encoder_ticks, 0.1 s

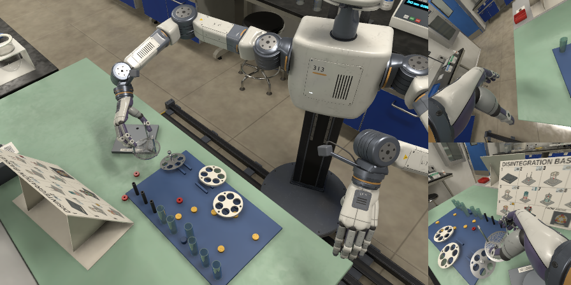R joints 67 104 -79 86 149 -51 -17, 435 -555 166, 13 67 -73, 98 -19 0, 65, tips 15 11 124, 21 92 126, 4 90 125, -13 90 122, -27 89 109. L joints 80 31 -60 100 52 -98 56, 608 112 230, 0 0 -100, -100 0 0, 96, tips 15 12 123, 21 -106 124, 4 -106 125, -13 -107 122, -28 -104 102. Torso joints 626. Base. Camera 1084 14 1008, -61 -28 -74, -37 93 -6
2812,3233,1150,3025,3743,1463,1859,65,15,11,124,21,92,126,4,90,125,-13,90,122,-27,89,109,2963,2395,1366,3184,2638,938,2686,96,15,12,123,21,-106,124,4,-106,125,-13,-107,122,-28,-104,102,626,0,0,2048

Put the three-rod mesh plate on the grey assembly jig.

2836,3253,1083,2916,3807,1375,1749,50,16,27,123,21,84,126,4,84,125,-12,89,122,-27,91,108,2962,2395,1365,3185,2637,938,2686,96,15,12,123,21,-106,124,4,-106,125,-13,-107,122,-28,-104,102,627,0,0,2048
